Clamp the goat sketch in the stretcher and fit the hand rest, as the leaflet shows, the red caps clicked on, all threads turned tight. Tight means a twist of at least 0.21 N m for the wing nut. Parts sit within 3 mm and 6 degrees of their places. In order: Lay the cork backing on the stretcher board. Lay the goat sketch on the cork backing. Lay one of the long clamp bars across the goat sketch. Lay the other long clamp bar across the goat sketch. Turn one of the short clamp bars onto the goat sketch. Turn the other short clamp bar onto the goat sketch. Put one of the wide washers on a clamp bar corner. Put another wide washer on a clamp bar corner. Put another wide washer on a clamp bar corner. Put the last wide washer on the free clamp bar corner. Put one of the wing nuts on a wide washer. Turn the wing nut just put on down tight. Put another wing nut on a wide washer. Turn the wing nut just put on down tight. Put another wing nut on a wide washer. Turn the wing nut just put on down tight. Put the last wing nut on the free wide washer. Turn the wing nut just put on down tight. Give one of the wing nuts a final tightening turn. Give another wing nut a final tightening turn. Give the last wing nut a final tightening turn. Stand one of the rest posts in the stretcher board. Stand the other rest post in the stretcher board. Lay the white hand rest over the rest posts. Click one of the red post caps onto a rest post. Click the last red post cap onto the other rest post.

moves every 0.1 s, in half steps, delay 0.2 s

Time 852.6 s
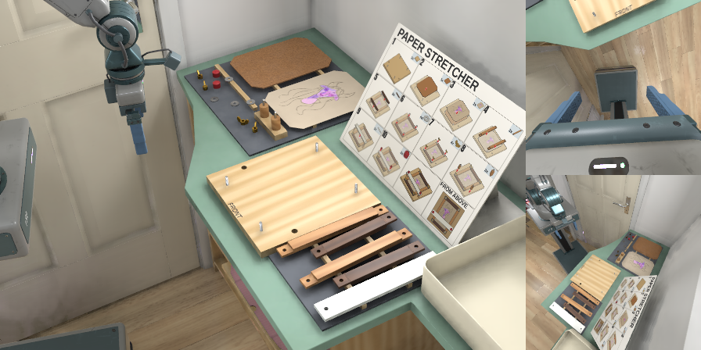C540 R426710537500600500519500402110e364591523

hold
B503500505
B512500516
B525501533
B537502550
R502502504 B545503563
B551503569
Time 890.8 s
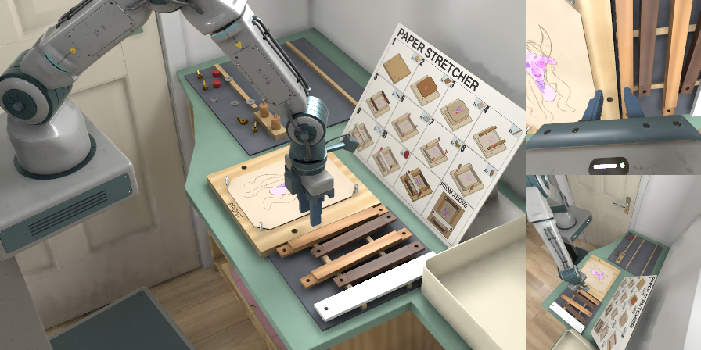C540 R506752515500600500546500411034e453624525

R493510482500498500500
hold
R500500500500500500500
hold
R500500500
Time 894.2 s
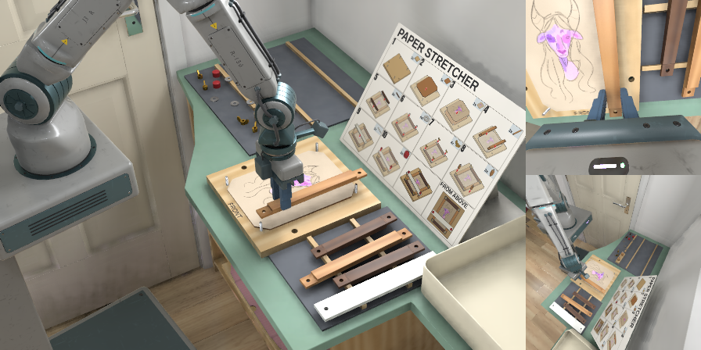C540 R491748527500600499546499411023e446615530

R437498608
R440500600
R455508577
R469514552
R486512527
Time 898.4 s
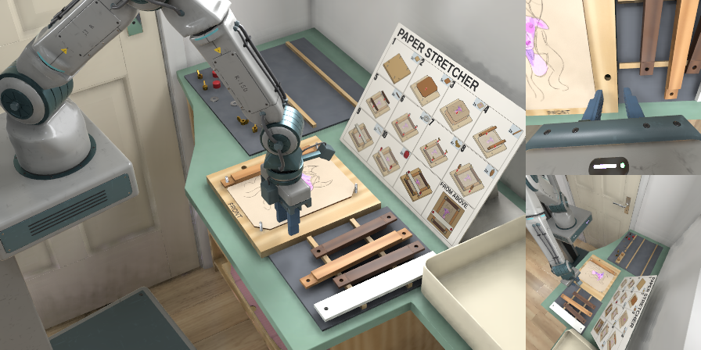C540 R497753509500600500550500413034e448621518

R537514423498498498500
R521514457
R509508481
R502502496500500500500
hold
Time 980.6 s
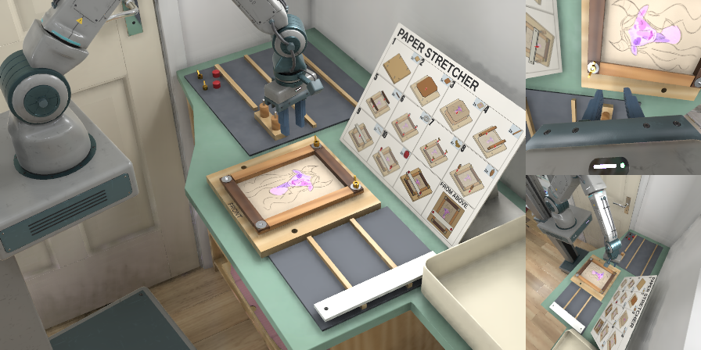C540 R498745584500600500428500430034e444619573

R424500601500426500500
R425500603500426500500
R423500603500426502500
R425500603500426502500
R424500601500426500500
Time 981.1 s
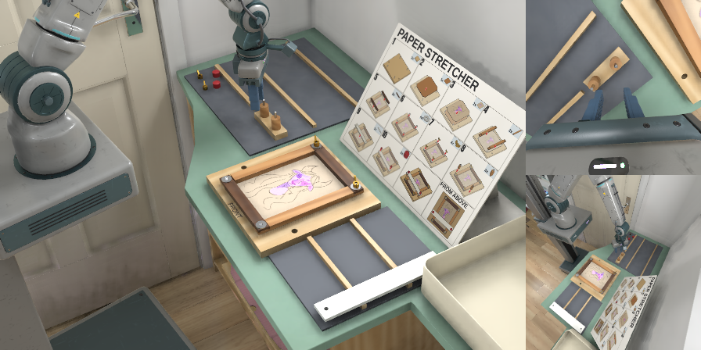C540 R480745607501600500482500402034e434615581

R424500601500424500500
R424500601500424500500
R426502601500426502500
R426506601500428502500
R430524593500432500500
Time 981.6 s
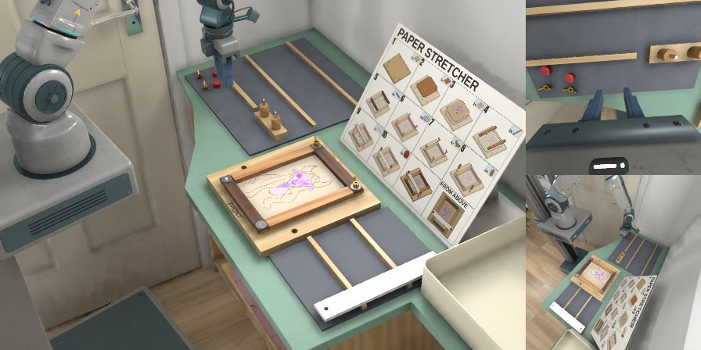C540 R458745636500600500554499416034e427616591

R441542580502442500500
R463554548500464500500
R487554517
R500534500
hold
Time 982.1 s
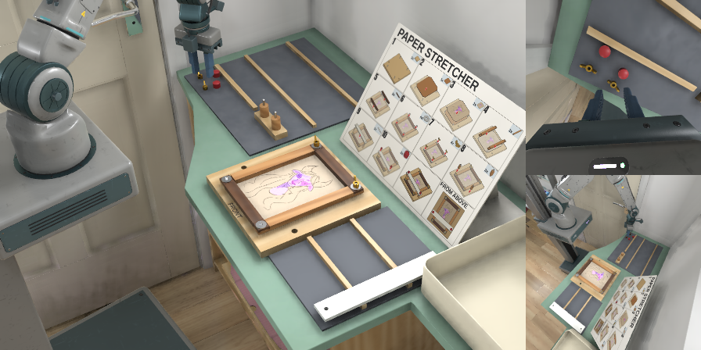C540 R444754655500600499587499450034e425625603

R500500500
hold
R500502500502500500495
R500512498
R500524498
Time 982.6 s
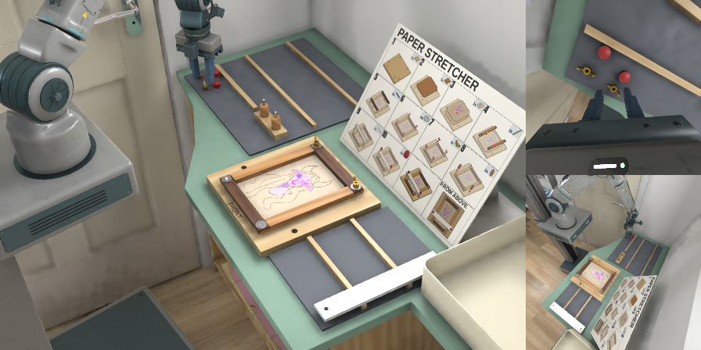C540 R444757655500600500586500450034e425628605

R500532498
R500528500
R502516500
R502506498
hold
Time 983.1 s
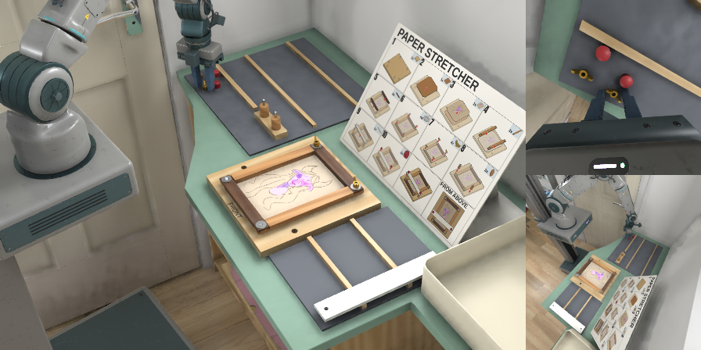C540 R444763655500600500586500450029e426631607

hold
R500500500500500500471
hold
hold
hold
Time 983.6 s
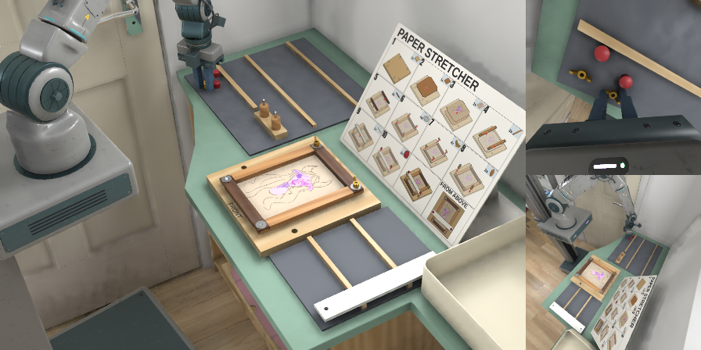C540 R444764655500600500586500450011e427632608

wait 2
R500488500
R500474498
R502452494500502500500
R503440480500506502500
R510446441500516502500
R519464399498526500500
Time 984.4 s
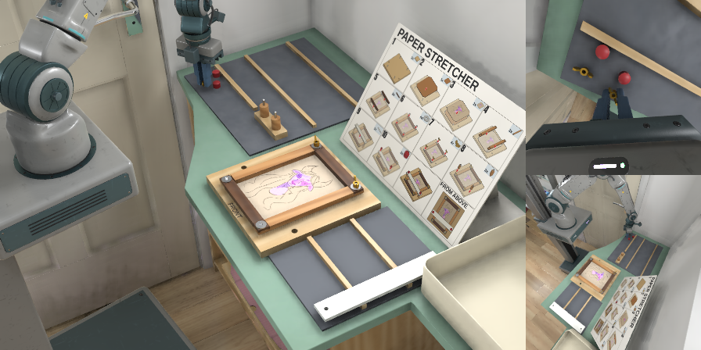C540 R444760655500600500586500450011e426628605

R524482374498532500500
R524492368500534500500
R524498368500534500500
R524498368500534500500
R524498370498534500500
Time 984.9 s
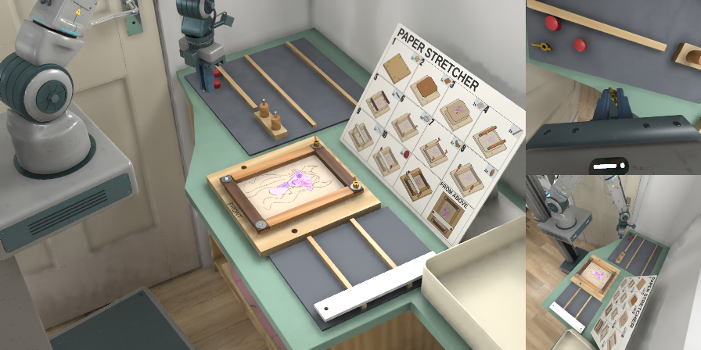C540 R448750633500600500575500434011e426615591

R524498370498534500500
R524498370500534500500
R524498368500534500500
R524498368500534500500
R524498370498534500500
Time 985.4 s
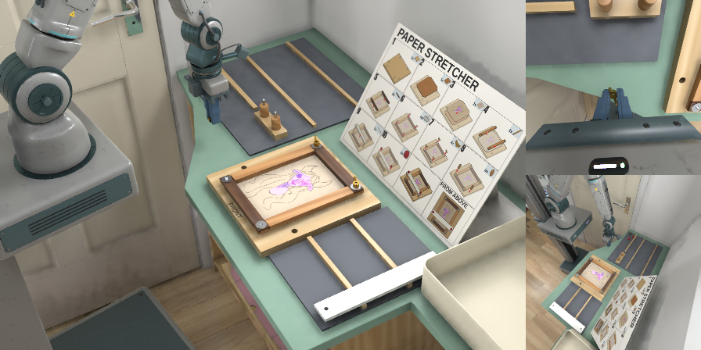C540 R454750600500600500551500414011e430609575

R524498370498534500500
R522502376500532500500
R518508403500524500500
R512514433500516500500
R506512468498508500500
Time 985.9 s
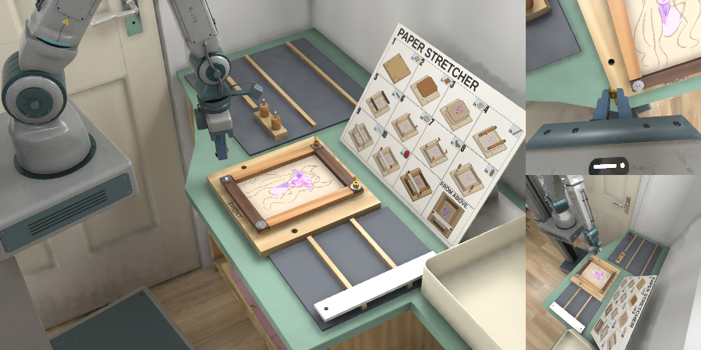C540 R461749563500600500520500402011e436607554

hold
hold
R500500502500500500500
hold
R500506502500502500500
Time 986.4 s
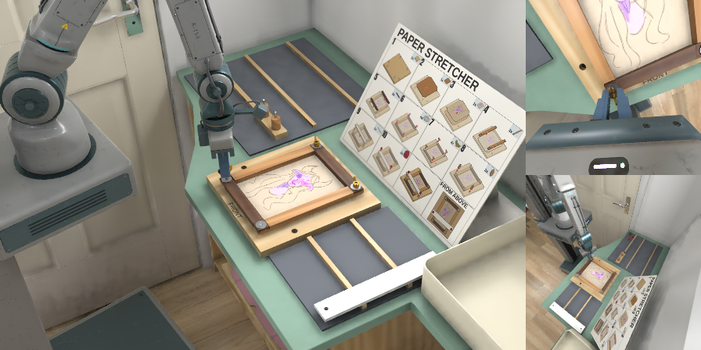C540 R463751554500600500513500401011e439608549

R500512504
R500516502
R500516500500504500500
R500510500500524500500
R500504502500548500500
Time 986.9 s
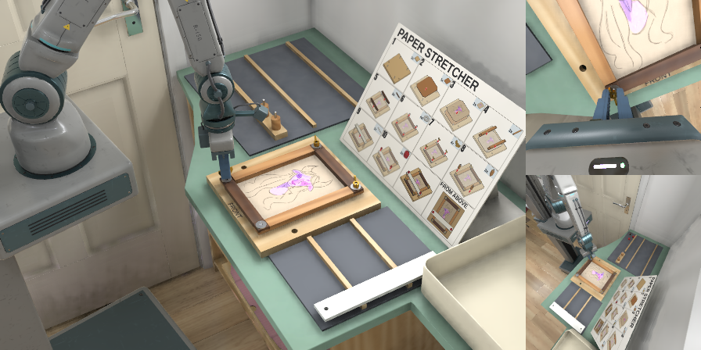C540 R463754554500600500512500401011e440610550

R500504502500576500500
R500504502500598500500
R500504502500610500500
R500504502500614500500
R500504502500614500500
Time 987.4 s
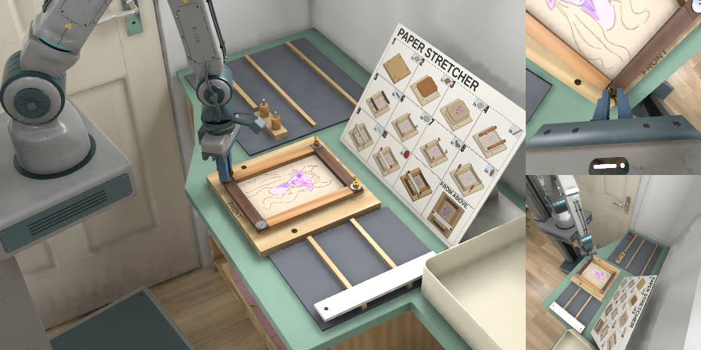C540 R463755554500600499463499407011e441611553

R500504502500614500500
R500504502500614500500
R500504502500612500500
R500504502500600500500e497504518
R500504502500582500500
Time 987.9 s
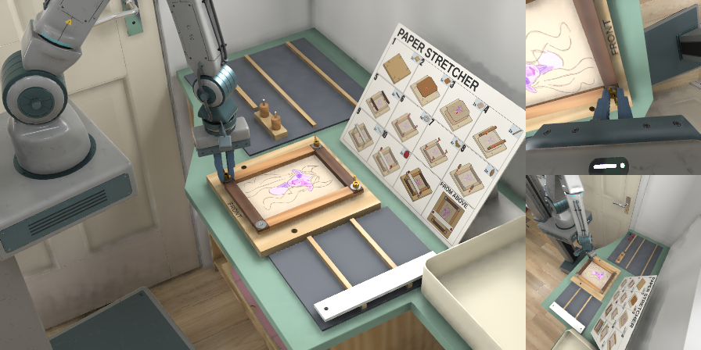C540 R463755554500600500402500482011e440611559

R500504502500550500500
hold
hold
hold
R500504502500500500523
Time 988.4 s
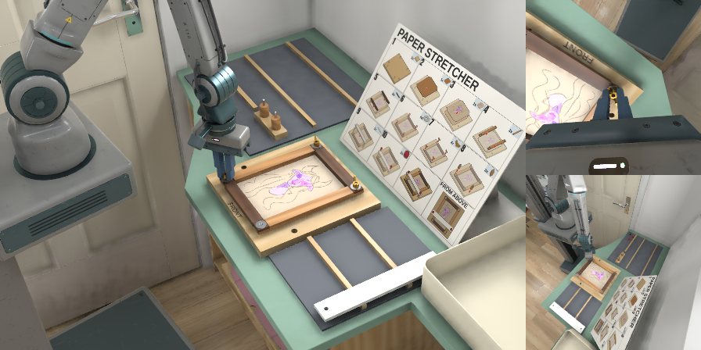C540 R463755554500600500408500539011e439612563

hold
hold
hold
R498492500
R496482502
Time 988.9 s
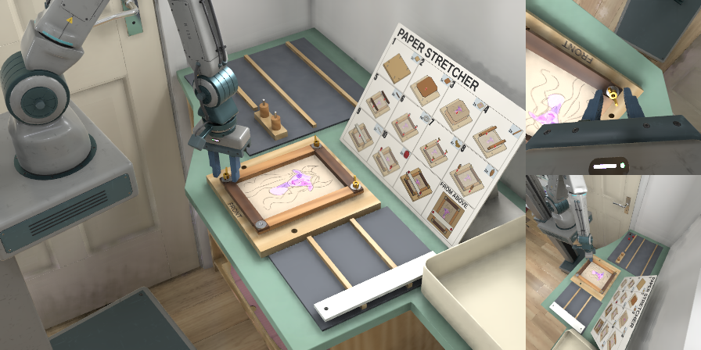C540 R463755554500600500408500539034e440612563

R488480495
R472488478
R462496474
R457500491
R465502518
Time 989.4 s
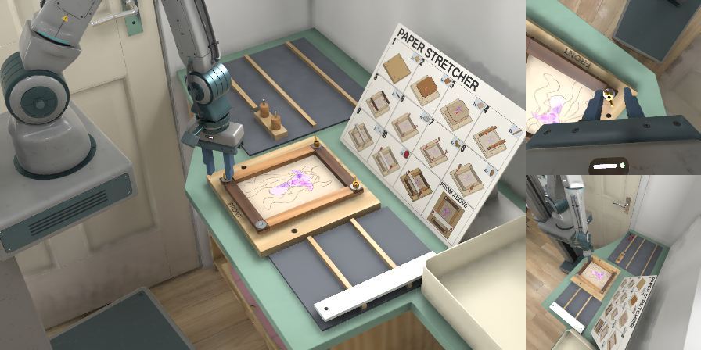C540 R460752553500600500408500539034e436609562

R477502542
R499502552
R523500551
R538500536
R545500513
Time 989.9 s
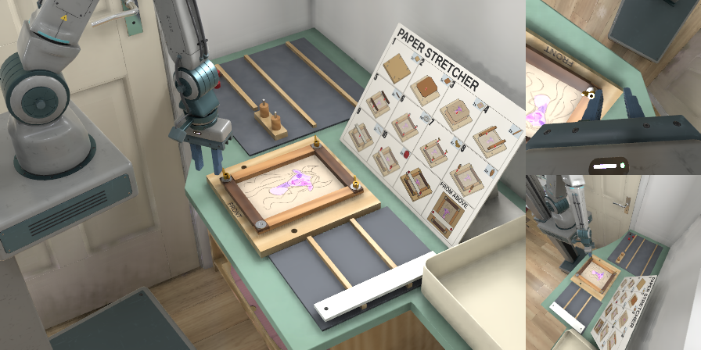C540 R454752558500600500408500540034e434608563

R537500484
R526500462
R505500450
R483500447
R465500460
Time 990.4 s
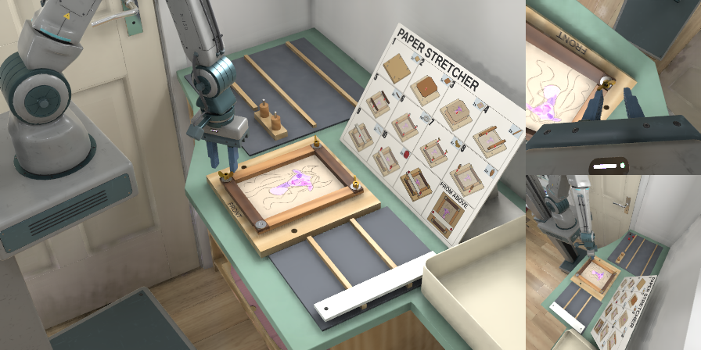C540 R462752559499600500408499539034e435610568

R457500483
R461500511
R472500536
R491500551
R513502553
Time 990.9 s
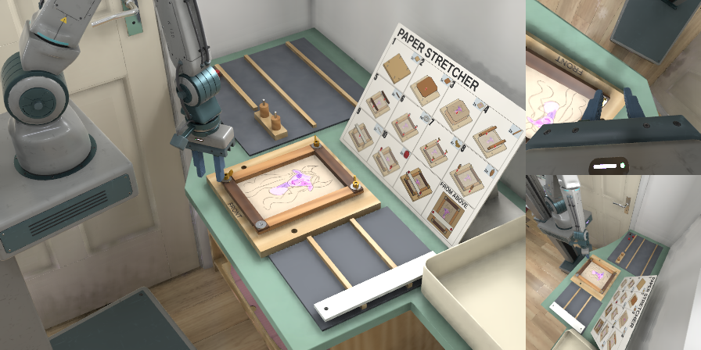C540 R455752552500600500408500540035e436608559

R533502542
R545500521
R542500493
R530500468
R511500453
